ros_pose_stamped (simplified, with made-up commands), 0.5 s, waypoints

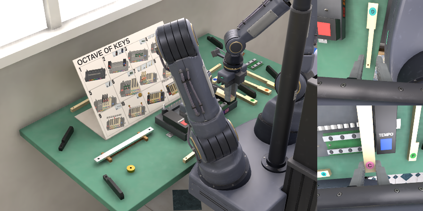R 278 -148 87, 0 0 -100, 0 -100 0, 21. L 217 100 79, 0 0 -100, -100 -5 0, 25. Base. Camera -619 1057 1132, 59 -55 -59, -70 -72 -2
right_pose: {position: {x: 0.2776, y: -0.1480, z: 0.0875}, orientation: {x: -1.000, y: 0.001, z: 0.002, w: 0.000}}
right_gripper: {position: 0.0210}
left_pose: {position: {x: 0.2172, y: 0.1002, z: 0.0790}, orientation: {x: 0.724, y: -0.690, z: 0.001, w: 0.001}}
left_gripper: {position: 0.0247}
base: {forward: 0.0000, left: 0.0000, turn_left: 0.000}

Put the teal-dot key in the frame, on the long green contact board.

right_pose: {position: {x: 0.2789, y: -0.1484, z: 0.0641}, orientation: {x: -1.000, y: -0.004, z: -0.004, w: 0.000}}
right_gripper: {position: 0.0106}
left_pose: {position: {x: 0.2193, y: 0.0999, z: 0.0313}, orientation: {x: 0.721, y: -0.693, z: 0.001, w: -0.003}}
base: {forward: 0.0001, left: 0.0001, turn_left: 0.000}
